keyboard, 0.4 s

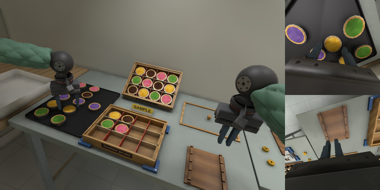R 304 371 364, 0 100 0, -95 0 32, 14. L -286 475 607, 0 100 0, -93 0 -36, 64. Camera 513, 6 53 84, 99 -11 0

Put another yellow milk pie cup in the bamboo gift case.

L> f5 w1
